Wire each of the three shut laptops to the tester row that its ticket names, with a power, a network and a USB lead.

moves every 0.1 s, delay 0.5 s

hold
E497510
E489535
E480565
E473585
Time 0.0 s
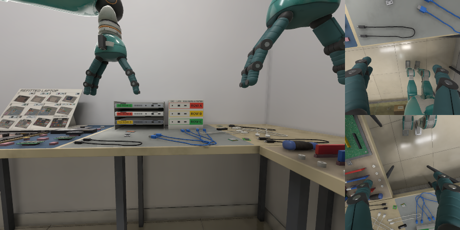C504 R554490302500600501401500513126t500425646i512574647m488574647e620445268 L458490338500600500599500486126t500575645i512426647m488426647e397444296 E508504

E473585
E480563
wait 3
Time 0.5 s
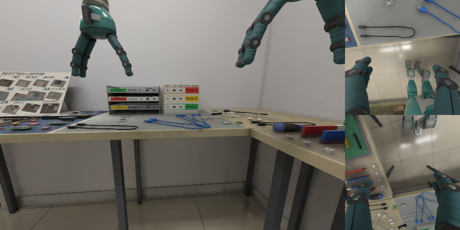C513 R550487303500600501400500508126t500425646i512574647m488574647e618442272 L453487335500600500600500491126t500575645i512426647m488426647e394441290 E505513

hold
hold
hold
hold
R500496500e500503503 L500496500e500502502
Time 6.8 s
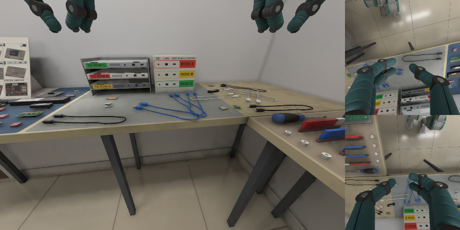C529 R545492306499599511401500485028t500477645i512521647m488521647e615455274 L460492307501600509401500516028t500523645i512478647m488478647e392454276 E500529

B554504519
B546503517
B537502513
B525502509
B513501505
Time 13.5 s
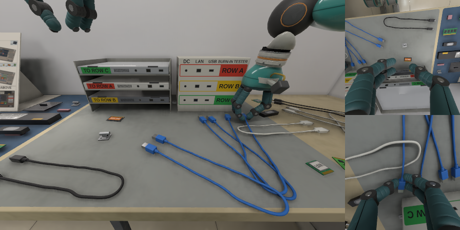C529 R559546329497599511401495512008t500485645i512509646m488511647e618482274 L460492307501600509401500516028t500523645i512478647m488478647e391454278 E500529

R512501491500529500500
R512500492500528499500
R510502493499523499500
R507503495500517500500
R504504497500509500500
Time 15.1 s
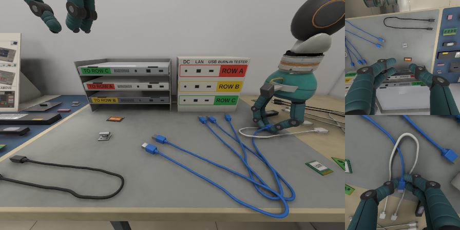C529 R570548318507599508456495590008t500485645i512509646m488511647e624482267 L460492307501600509401500516028t500523645i512478647m488478647e391454278 E500529

Rt500498500i500502500m500502500
hold
Rm500499500
hold
hold
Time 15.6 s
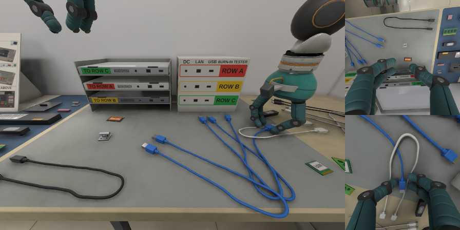C529 R570548318507599508456495590023t500480645i512519646m488519646e624482267 L460492307501600509401500516028t500523645i512478647m488478647e391454278 E500529

hold
R500498500
R500494500
R500490500
R500486500
R500476500
R500459500
R500460500
R500479500
R500496500
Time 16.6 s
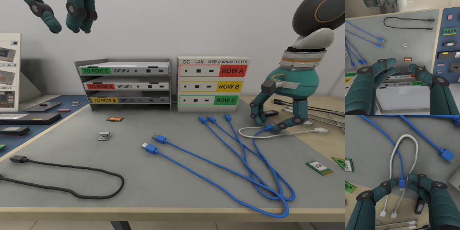C529 R570546318507599508456495590024t500479645i512520646m488520646e624481267 L460492307501600509401500516028t500523645i512478647m488478647e391454278 E500529

hold
hold
R500500503500488500500 L518511504500498500500t500496499i500503499m500503499
R501500505500476500500 L536523509500496499500t500486495i500511496m500511496
R502500506500471500500e503495497 L545529511500495499500t500494499i500505499m500505499
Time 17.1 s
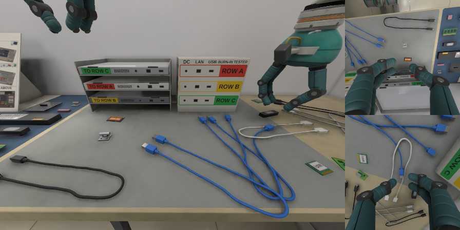C529 R570531318507599509456495590024t500479645i512520646m488520646e625474267 L460492307501600509401500515028t500523645i512478647m488478647e391454278 E500529

R502499506500471500500e503494497 L544528511500495499500t500485494i500512496m500512496
R501499506500471500500 L543527510500496499500t500507503i500496502m500496502
R501499505500471501500 L542527510501496499500i500495502m500495502
R501499505500471501500 L543528511501495499500
R501499506500471500500 L543528511501495499500
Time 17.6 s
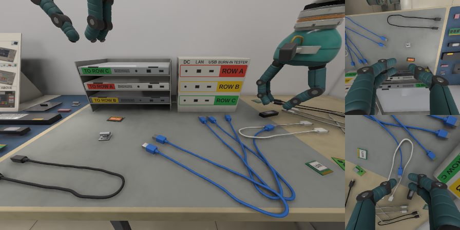C529 R570531319505599510442495581024t500479645i512520646m488520646e625474267 L468497309502600509401501513021t500519644i512481646m488481646e397456283 E500529

R501500506500471500500 L543528511500495499500
R501500506500473500500 L543528511500495498500
R501500503500483500500 L542527511501496498500e539512506
L542527510501496499500
R500500500500499500500 L542528510501496499500
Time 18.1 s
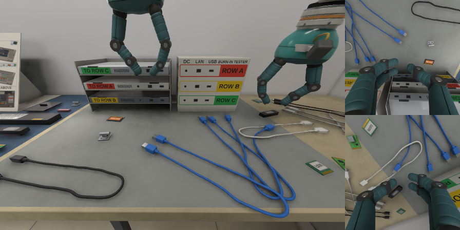C529 R570530322499599511408495540024t500479645i512520646m488520646e626472266 L491512315502600509400502504020t500519645i512482646m488482646e417465295 E500529

L538530509501497499500
L530526507
L520518505
L509509503
L503503501
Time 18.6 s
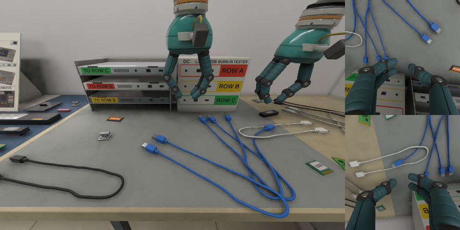C529 R571530324496599510400495504024t500479645i512520646m488520646e626473266 L514527320503600509400503495023t500521646i512481646m488481646e439472299 E500529

hold
R500500500
L500501498
L502507492500498500500
L503514486500497500500
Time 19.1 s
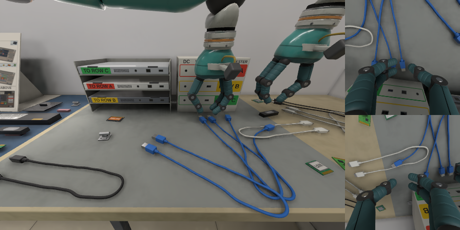C529 R570530325496599510400495504024t500479645i512520646m488520646e626473266 L528538323503599510400504492023t500521646i512481646m488481646e454479298 E500529

L503517489
L501516496
L500513500
L500511500
L500508500
L499505500
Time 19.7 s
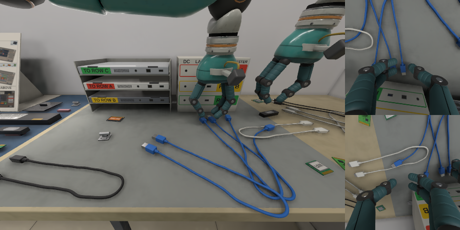C529 R570530325496599510400495504024t500479645i512520646m488520646e626473266 L529541320503599510401504490023t500521646i512481646m488481646e454480297 E500529

L497502499
L494501498
L493500498
L492500498e491497502
L493500498
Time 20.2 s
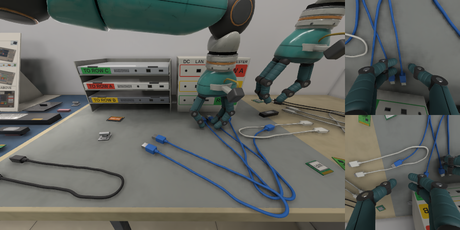C529 R570530325496599510400495504024t500479645i512520646m488520646e626473266 L529548319503599510401504490023t500521646i512481646m488481646e454484297 E500529

L494500498
hold
hold
L504500501
L507500502
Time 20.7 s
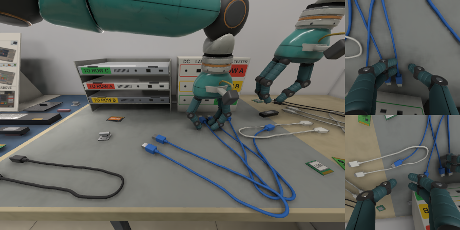C529 R570530325496599510400495504024t500479645i512520646m488520646e626473266 L526548319503599510401504490023t500521646i512481646m488481646e451484297 E500529

L506500502
hold
hold
hold
L503499503501504499500
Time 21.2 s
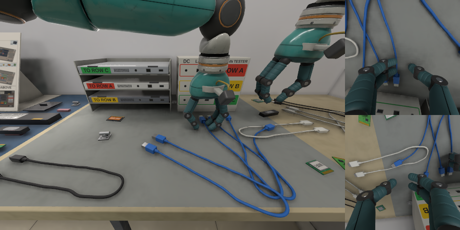C529 R570530325496599510400495504024t500479645i512520646m488520646e626473266 L525548318503599510401504490023t500521646i512481646m488481646e450484297 E500529

L506499507501507499500
L504499510500506500500
L500500511
L498500512
L498500511
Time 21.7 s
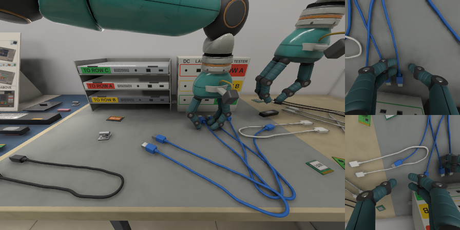C529 R570530325496599510400495504024t500479645i512520646m488520646e626473266 L527548319504599510401505490023t500521646i512481646m488481646e452484297 E500529

L498500508
L499501505
L499503502
L500505500
L500504500
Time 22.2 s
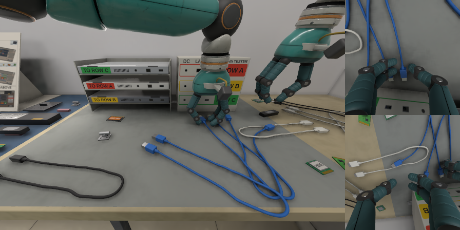C529 R570530325496599510400495504024t500479645i512520646m488520646e626473266 L528548325505599510400505497023t500521646i512481646m488481646e454483297 E500529

hold
hold
Lt500496500i500505500m500504500
hold
Lt500496500m500505500
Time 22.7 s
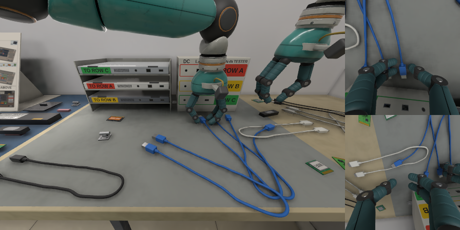C529 R570530325496599510400495504024t500479645i512520646m488520646e626473266 L527548326505599510400505497022t500520645i512481646m488481646e454484297 E500529

Lt500495500i500505500m500505500
Li500505500m500505500
Lt500496500i500505500m500505500
Lt500495500i500505500m500505500
Lt500501500i500505500m500500499
Lt500500499i500506500m500499500
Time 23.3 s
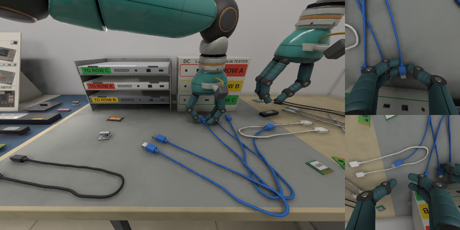C529 R570530325496599510400495504024t500479645i512520646m488520646e626473266 L527548326504599510400504497016t500518645i512485646m488485646e454484297 E500529

Li500506500
Lt500499500i500506500
Lt500498500i500502499m500502500
Lt500493498i500506497m500506498
Lt500487495i500510495m500510496
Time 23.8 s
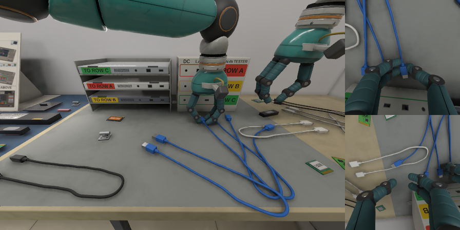C529 R570530325496599510400495504024t500479645i512520646m488520646e626473266 L527548326504599510400505497010t500517646i512490647m488488647e454484297 E500529

Lt500486494i500511495m500511495
Lt500487495m500510496
hold
hold
R500478500t500498500i500502500m500502500 L499497500
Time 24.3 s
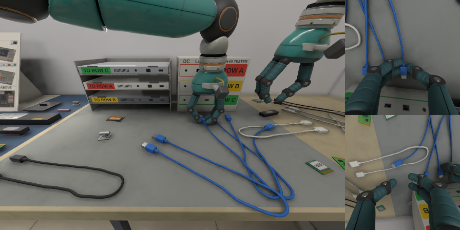C529 R570530325496599510400495504024t500479645i512520646m488520646e626473266 L528548326505599510400505497008t500516645i512493647m488489647e454484297 E500529

R500456501 L498491500
R500446501e498476502 L497485500501499500500
R499449500e496476503 L494484497500497500500
R495453502 L485483494500494500500t500492497i500508497m500507497
R488460504 L475482491500492500500
R473476509 L468484487499490500500
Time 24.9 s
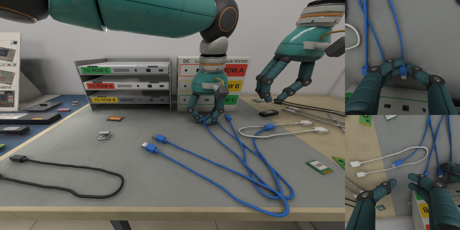C529 R571526324496599510400495504025t500478645i512520646m488520646e626471266 L527548326505599510400505497007t500515645i512493646m488489646e454484297 E500529

R461490513500499500500 L466484485499490500500e465490501
R457502514 L466486483499490500500t500491496
R462511512500499500500 L466488480500491500500t500492497
R475526508500499500500 L467490478500492501500t500490496i500509496m500508497
R488541504 L468491478499493501500t500492497i500508497m500507497
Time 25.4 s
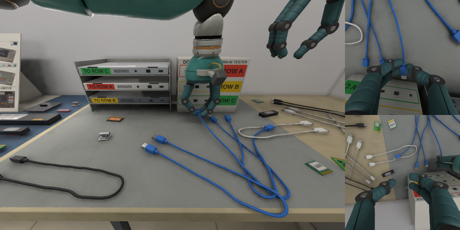C529 R568501325495599510400495504028t500477645i512522646m488522646e623461269 L521540324504599511401505489007t500516645i512493647m488489646e446480298 E500529

R496549501 L475493482499495500500t500490496i500509496m500508497
R499552499 L482496488499496500500t500492497i500508497m500507497
R500552499e504521496 L491498494
R501550500 L497499498
R501540500
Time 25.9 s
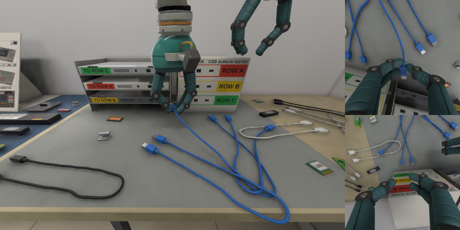C529 R549503331496599509400495502028t500477645i512522646m488522646e610464282 L503532314502599512404505472007t500516645i512493647m488489646e427476297 E500529

R500528499
R500514499
R500505500
hold
hold
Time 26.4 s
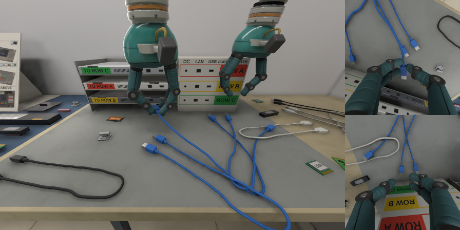C529 R548530332496599510400495502028t500477645i512522646m488522646e611477281 L494530309501599511406505467007t500516645i512493647m488489646e419475295 E500529

R500507499500498500500
R500514497500496500500
R500517497
R500515499500498500500
R500513499
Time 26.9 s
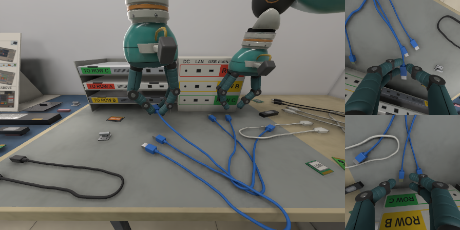C529 R548538332495599510400495502028t500477645i512522646m488522646e611480280 L494530309501599511406505467007t500516645i512493647m488489646e419475295 E500529

R500511499
R500510500
R500510500
R500508500
R500505500
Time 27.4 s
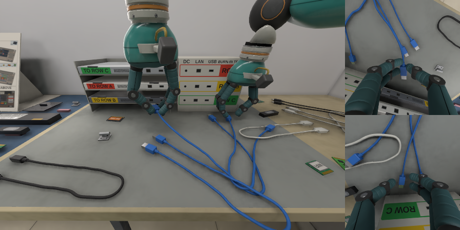C529 R548545331495599509400495497028t500477645i512522646m488522646e611483280 L494530309501599511406505467007t500516645i512493647m488489646e419475295 E500529

hold
R500503500500500500500
hold
R500503500t500499501
Rt500502501i500496500m500496500
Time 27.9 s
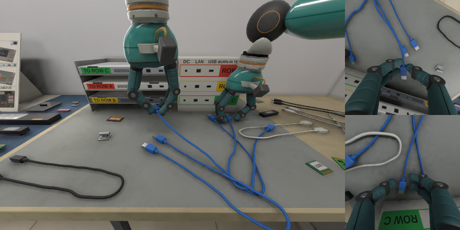C529 R548549331495599509400496497028t500477645i512522646m488522646e611486280 L494530309501599511406505467007t500516645i512493647m488489646e419475295 E500529

Rt500503501m500495500
Rt500504500i500496500
Rt500504500i500496500m500495500
Rt500505500i500496500m500495500
Ri500496500m500495500
Rt500505500i500496500m500495500
Rt500505500i500496500m500495500
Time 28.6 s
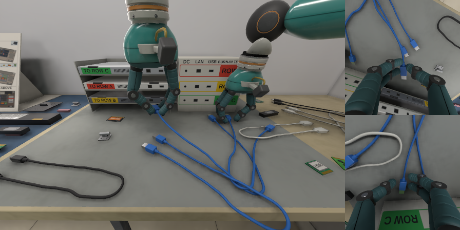C529 R549549331496599510400496498023t500478645i512519646m488518646e610486280 L494530309501599511406505467007t500516645i512493647m488489646e419475295 E500529

Rt500505500i500496500m500495500
Rt500505500i500495500m500495500
Rt500500499i500495500m500500499
Rt500500499i500495500m500500499
Ri500495500
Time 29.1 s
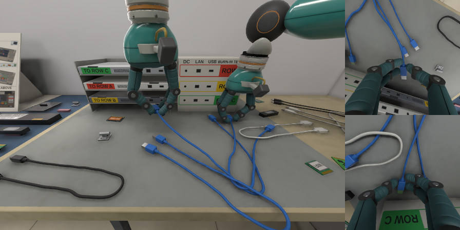C529 R549549331496599510400496497014t500482645i512514646m488512647e610486280 L494530309501599511406505467007t500516645i512493647m488489646e419475295 E500529

Rt500501500i500495500
Rt500500501i500495500
Rt500503499i500498499m500498499
Rt500509497i500494497m500494498
Rt500514495i500490495m500490496
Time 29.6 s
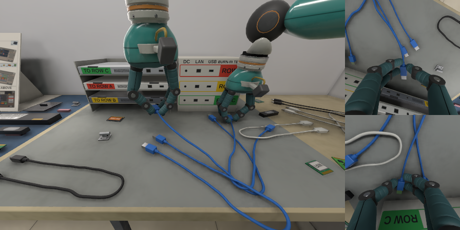C529 R548549331496599510400496497011t500481645i512508647m488511646e610486280 L494530309501599511406505467007t500516645i512493647m488489646e419475295 E500529

Rt500514495m500490496
hold
hold
R501497500
R500490500
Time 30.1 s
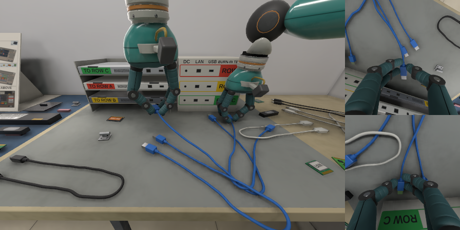C529 R548549331495599510400496497008t500482645i512506646m488510646e610486280 L494530309501599511406505467007t500516645i512493647m488489646e419475295 E500529

R495485500500498500500
R489486498500495500500t500510496i500492496m500492497
R477490497500490500500t500508497i500493497m500493498
R465492496500484500500
R457495495500480500500
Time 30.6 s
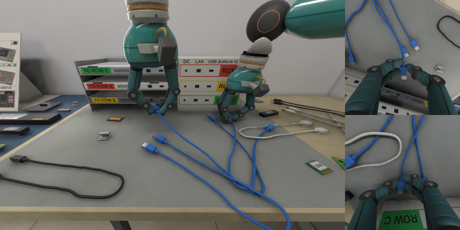C529 R549548331496599509400496497007t500484645i512506646m488509646e611486279 L494530309501599511406505467007t500516645i512493647m488489646e419475295 E500529

R455497494500479500500e471499517
R458499494500479500500
R461500494500479500500
R472505495500485501500
R484509497500492501500
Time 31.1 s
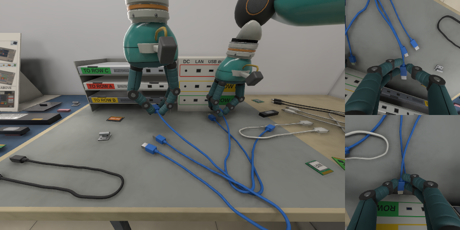C529 R537542329494599509402496479008t500483645i512506646m488510647e606484283 L494530309501599511406505467007t500516645i512493647m488489646e419475295 E500529

R494513499500497500500
R499514500
R500512500
R500509500
hold
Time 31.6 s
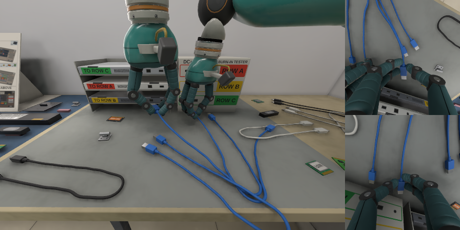C529 R518543326491599506414496448008t500483645i512506646m488510647e591485291 L494530309501599511406505467007t500516645i512493647m488489646e419475295 E500529

hold
hold
Rt500507497i500495497m500494497
Rt500503499i500502499m500501499
Rt500497500i500511500m500508500
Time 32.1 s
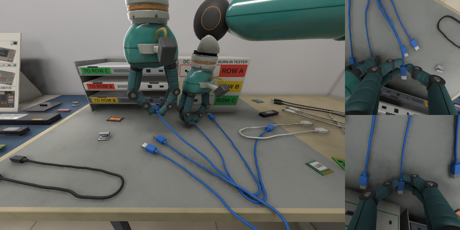C529 R517549326491599506415496447008t500483645i512506646m488510647e590488291 L494530309501599511406505467007t500516645i512493647m488489646e419475295 E500529

Rt500496500i500513500m500510500
Rt500495501i500512501m500509500
Ri500507500m500505500
Ri500503500
hold
hold
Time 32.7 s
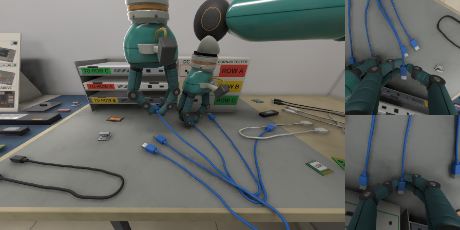C529 R517549326491599506415496447013t500483645i512511646m488514646e590488291 L494530309501599511406505467007t500516645i512493647m488489646e419475295 E500529

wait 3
R500498500
R500495500
R500490500
R500486500
R500482500
R500478500
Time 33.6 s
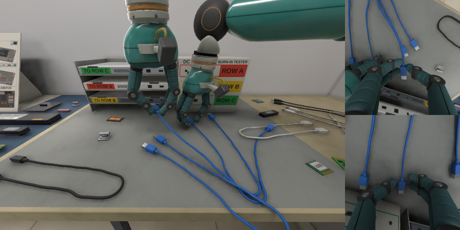C529 R517549326491599506415496447025t500479646i512520646m488520647e590488291 L494530309501599511406505467007t500516645i512493647m488489646e419475295 E500529

R500479500
R500486500
R500494500
R500498500
hold
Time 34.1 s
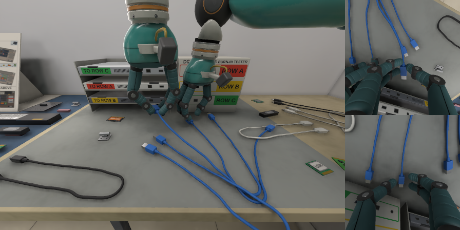C529 R517542326491599506415496447025t500479646i512520646m488520647e590486291 L494530309501599511406505467007t500516645i512493647m488489646e419475295 E500529

hold
R516485501500502500500t500498500i500502500m500502500
R533470502500505500500
R542465502500507500500
R543468501500507500500
R544469501500507500500e531478483
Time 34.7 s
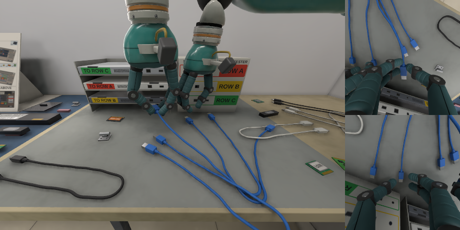C529 R517536326491599506415496447025t500479646i512520646m488520647e590482292 L494530309501599511406505467007t500516645i512493647m488489646e419475295 E500529

R543469502499506500500
R543469502499507500500
R543469502500507500500
R542469502500506499500
R537471502500506499500
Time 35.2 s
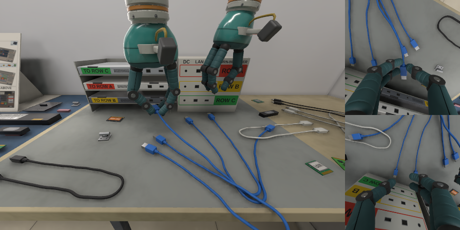C529 R535521327492599507410496456028t500477646i512522646m488522647e603475287 L494530309501599511406505467007t500516645i512493647m488489646e419475295 E500529

R515477504500505500500
R492484507500504500500
R468491509500503500500
R454497509500502499500
R450501509500502499500e464499527
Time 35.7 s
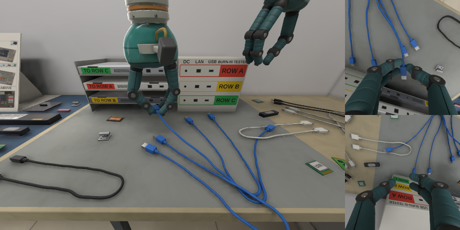C529 R560503328493599508405496468029t500477646i512522646m488522647e618463275 L494530309501599511406505467007t500516645i512493647m488489646e419475295 E500529

R455507508e467500522
R470522505
R485538502
R496549500
R499552500500500501500
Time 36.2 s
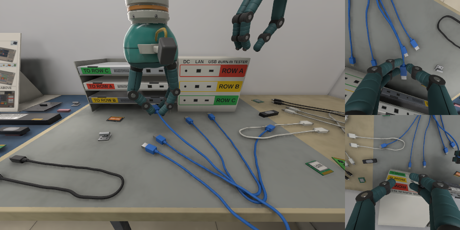C529 R544499332494599508404496473029t500477646i512522646m488522647e606462285 L494530309501599511406505467007t500516645i512493647m488489646e419475295 E500529

R500553500
R500551500
R500541499
R500529499
R500515500
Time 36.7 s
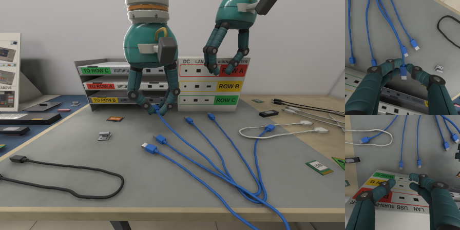C529 R535516334494599508404496474029t500477646i512522646m488522647e601469288 L494530309501599511406505467007t500516645i512493647m488489646e419475295 E500529

Re501499500
hold
hold
hold
hold
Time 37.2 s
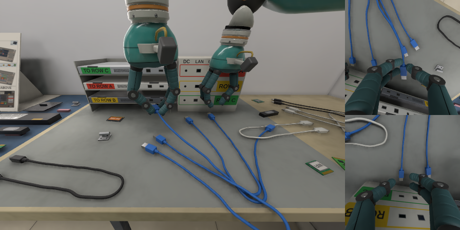C529 R535537334493599508404496474029t500477646i512522646m488522647e601481287 L494530309501599511406505467007t500516645i512493647m488489646e419475295 E500529

R501507499500497500500
R502515498500494500500
R502518498500494500500
R500515498500496500500
R500512499
R500511500
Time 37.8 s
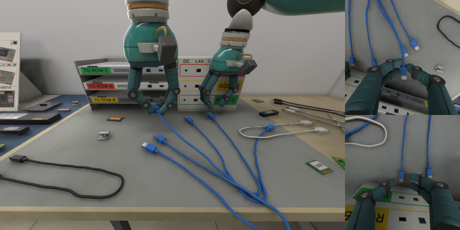C529 R535538334493599508404496474029t500477646i512522646m488522647e602481287 L494530309501599511406505467007t500516645i512493647m488489646e419475295 E500529

R500510500
R500509500
R500507500
R500505500
hold
